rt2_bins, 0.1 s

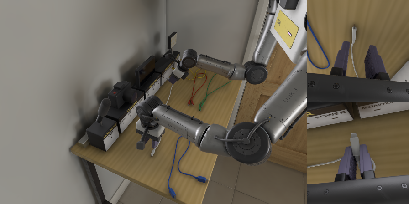R 496 -180 851, 48 -14 -87, -29 -96 0, 11. L 534 280 852, 1 -3 -100, 95 -32 2, 30. Base. Camera 413 824 1493, 15 -77 -62, -98 -17 -2

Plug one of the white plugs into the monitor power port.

0 128 128 128 128 128 128 254 128 130 128 129 129 130 172 128 128 128
